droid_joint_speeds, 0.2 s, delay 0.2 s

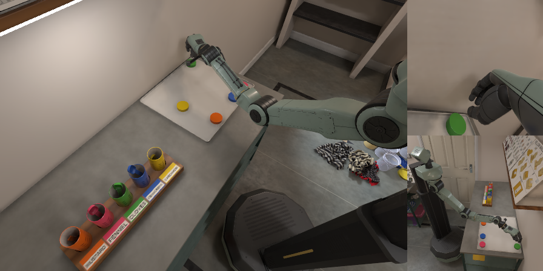R joints -19 43 61 -26 -38 26, 917 242 100, 54 1 -84, 84 6 54, 12, tips 20 40 148, 31 71 150, 8 72 150, -14 49 80. Torso joints 534. Base. Camera -76 526 822, 52 -20 -83, -31 -95 4

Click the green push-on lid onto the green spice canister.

[0.01, 0.04, -0.16, -0.12, 0.12, 0.16, 0.89, 0.000, 0.000, 0.000, 0.000, 0.000, 0.000, 0.000, 0.000, 0.000, 0.000, 0.000, 0.000, 0.000, 0.000, 0.000, 0.00]
